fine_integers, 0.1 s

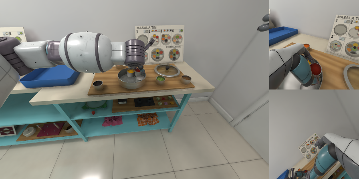R 594 -226 1213, 29 90 -32, 95 -30 5, 119, tips 21 -14 152, 30 130 154, 6 130 155. L 794 147 935, 49 -29 -82, -51 -86 1, 32, tips 22 -22 153, 22 -93 155, 9 -56 78. Camera 258 23 1244, 73 20 -65, 27 -96 0
59354,-22644,121262,-16894,-12884,-12538,11900,2129,-1355,15192,2995,12956,15361,574,13024,15452,79374,14700,93456,27510,-7429,8646,3162,2159,-2224,15319,2153,-9281,15484,877,-5573,7849

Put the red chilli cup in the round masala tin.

59331,-22634,121264,-16891,-12887,-12546,11900,2124,-1353,15192,2996,12954,15362,572,13023,15453,79333,14735,93245,27510,-7428,8635,1656,2249,-3183,15215,2261,-8368,15378,877,-5609,7902
